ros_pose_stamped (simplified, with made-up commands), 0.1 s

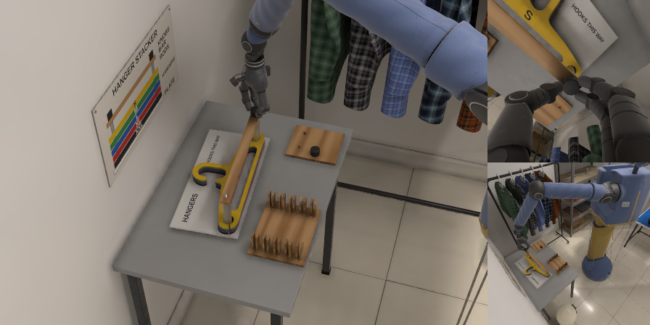R 36 -1064 949, 0 1 -100, -27 -96 -1, 22, tips 0 -21 176, 15 25 177, -15 22 177. Base. Camera 1211 302 2504, -45 -55 -71, -75 66 -3
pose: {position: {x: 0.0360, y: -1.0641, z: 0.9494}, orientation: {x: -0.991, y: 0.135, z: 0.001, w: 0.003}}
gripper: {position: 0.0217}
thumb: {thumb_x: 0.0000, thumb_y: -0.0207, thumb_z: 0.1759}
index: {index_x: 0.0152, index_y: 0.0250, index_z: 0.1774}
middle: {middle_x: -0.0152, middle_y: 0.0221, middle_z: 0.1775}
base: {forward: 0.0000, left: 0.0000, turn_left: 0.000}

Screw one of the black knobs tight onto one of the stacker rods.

pose: {position: {x: 0.0374, y: -1.0645, z: 0.9497}, orientation: {x: -0.937, y: 0.350, z: 0.001, w: 0.004}}
gripper: {position: 0.0061}
thumb: {thumb_x: 0.0000, thumb_y: -0.0107, thumb_z: 0.1719}
index: {index_x: 0.0152, index_y: 0.0154, index_z: 0.1748}
middle: {middle_x: -0.0152, middle_y: 0.0134, middle_z: 0.1752}
